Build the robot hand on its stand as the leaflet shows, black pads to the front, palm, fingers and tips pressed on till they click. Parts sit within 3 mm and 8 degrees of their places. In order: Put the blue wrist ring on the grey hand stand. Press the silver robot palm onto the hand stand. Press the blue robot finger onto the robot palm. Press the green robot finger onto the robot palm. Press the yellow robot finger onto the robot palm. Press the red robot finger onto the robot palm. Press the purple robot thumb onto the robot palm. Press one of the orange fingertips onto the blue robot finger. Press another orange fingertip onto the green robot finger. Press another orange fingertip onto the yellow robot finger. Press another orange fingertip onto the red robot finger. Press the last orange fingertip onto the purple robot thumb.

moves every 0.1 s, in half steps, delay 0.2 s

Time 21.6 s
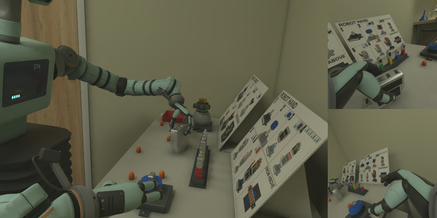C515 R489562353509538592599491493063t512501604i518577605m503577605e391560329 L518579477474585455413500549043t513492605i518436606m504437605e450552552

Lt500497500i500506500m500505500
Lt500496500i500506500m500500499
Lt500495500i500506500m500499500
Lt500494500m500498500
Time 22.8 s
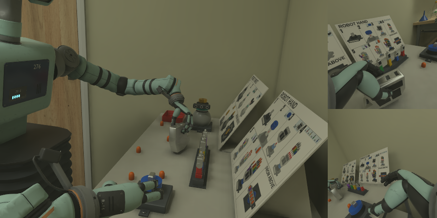C515 R489562353509538592599491493063t512501604i518577605m503577605e391560329 L517574473475585455412500548026t512482604i515444605m503443604e452550552

L472448414500490500500m501507498
L471450407499490498500
L469456404499490498500
L468460405498490501500
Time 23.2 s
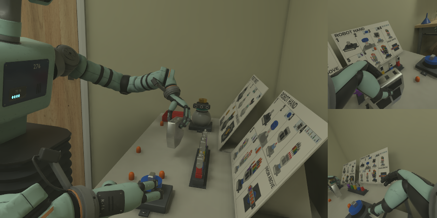C515 R489562353509538592599491493063t512501604i518577605m503577605e391560329 L512564454479586453409500542025t513482604i513445605m503444605e458548545

L468462405498490501500
L468466405500490500500t502471490i504524491
L467470403500490500500
L466474401499488498500
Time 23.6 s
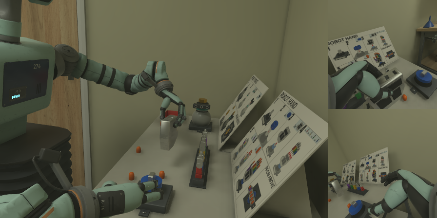C515 R489562353509538592599491493063t512501604i518577605m503577605e391560329 L506558435481586452407500536025t513482604i512445605m503444605e467545531

L466478401499488498500e520498404
L468482402498490501500t501470489i504524490
L468490406500490500500
L470498415499490498500
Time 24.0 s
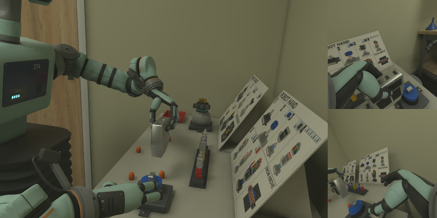C515 R489562353509538592599491493063t512501604i518577605m503577605e391560329 L499555412485585450404500528026t512482604i515445606m504444605e472544510

L479512443499492498500t504471490i498521492
L490524474t507470490i496519492m499509496
L496518495
L497504504498500501500t509470490
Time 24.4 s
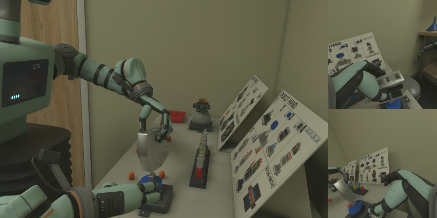C515 R489562353509537592599491493063t512501604i518577605m503577605e391560329 L495558398489586450403500522026t508483604i518446606m504443605e471544497

Li500521491m500508497
L498494501
hold
Li494518492
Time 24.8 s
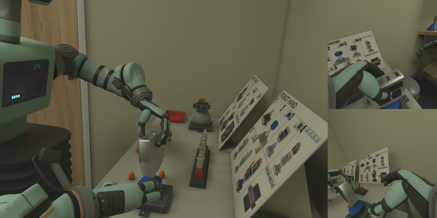C515 R489562353509538592599491493063t512501604i518577605m503577605e391560329 L495559398488585449403500522026t511483604i523447605m504443605e471545497

hold
Lt507469489i493518492
hold
Li498521491
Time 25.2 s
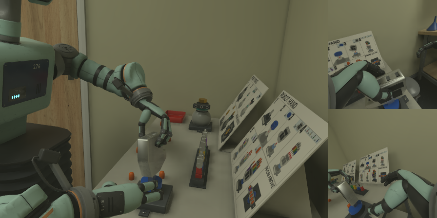C515 R489562353509538592599491493063t512501604i518577605m503577605e391560329 L495559398488585449403500522026t511483604i519446605m503443605e471545497

hold
hold
hold
L498494505
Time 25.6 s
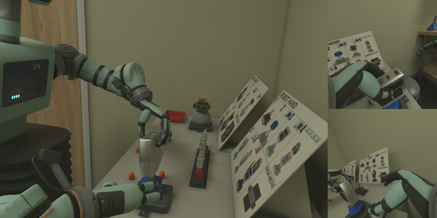C515 R489562353509538592599491493063t512501604i518577605m503577605e391560329 L495559398488585449403500522026t514483604i520445605m503444604e471545497

hold
hold
hold
L501498502509496500500
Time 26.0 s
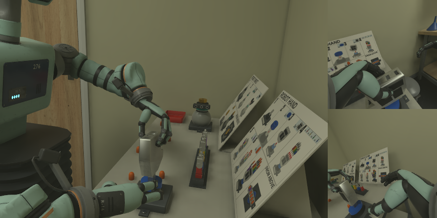C515 R489562353509538592599491493063t512501604i518577605m503577605e391560329 L495559398488585449403500522026t514483604i520445605m503444604e471545497

L504502498515494499500
L502502499511496499500
L499500503
L497502504
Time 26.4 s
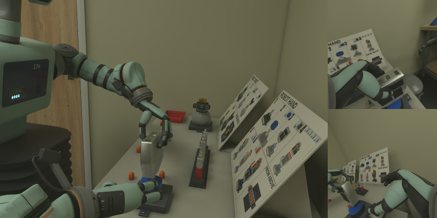C515 R489562353509537592599491493063t512501604i518577605m503577605e391560329 L496560398490589455402499519026t514483604i520445605m503444604e471543494

L497504504
hold
L499502503
hold
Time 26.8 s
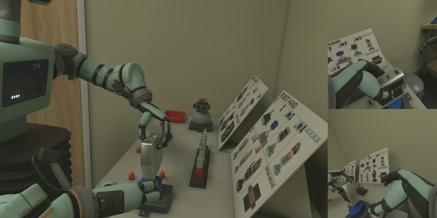C515 R489562353509538592599491493063t512501604i518577605m503577605e391560329 L496560398490589455402499520026t515483604i520445605m504444604e471543494

hold
hold
L499494503
L499488503503498501500
L499488503507498501500
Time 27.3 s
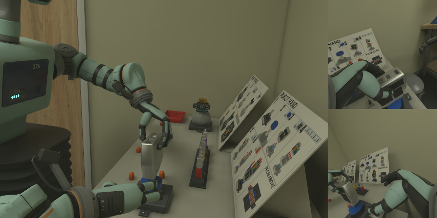C515 R489562353509538592599491493063t512501604i518577605m503577605e391560329 L496560398490589455402499520026t515483604i520445605m504444604e471543494

L501490502512500501500
L499494503509500500500t502470490i497523491
L499500503
L497504504
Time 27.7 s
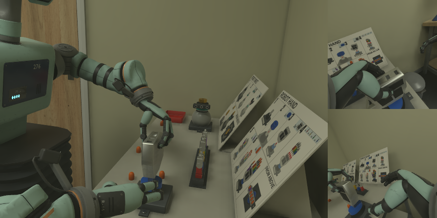C515 R489562353509537592599491493063t512501604i518577605m503577605e391560329 L497560398489591461402497519026t514483604i520445606m504444604e472541491

L497506504
L499502503
hold
Lt505469489m500507498
